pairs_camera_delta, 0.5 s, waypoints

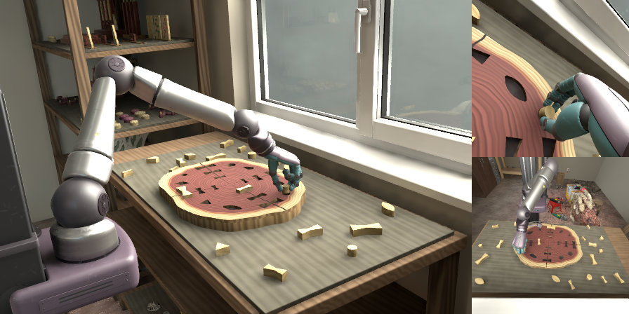R 140 84 1344, 9 95 31, 93 -18 31, 15, tips 15 34 124, 22 64 125, 4 63 125, -10 40 67, -22 39 59. Base. Camera 582, -6 -95 -31

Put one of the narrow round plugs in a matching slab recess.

position x=+1 y=+9 z=+3 rotation rx=-0.2 ry=+1.5 rz=+0.4 grip=-15 thumb thumb_x=+1 thumb_y=+11 thumb_z=-3 index index_x=-1 index_y=-6 index_z=-2 middle middle_x=+0 middle_y=-4 middle_z=-2 ring ring_x=+0 ring_y=+0 ring_z=+0 little little_x=+0 little_y=+0 little_z=+0 | base forward=+0 left=+0 turn_left=+0.0
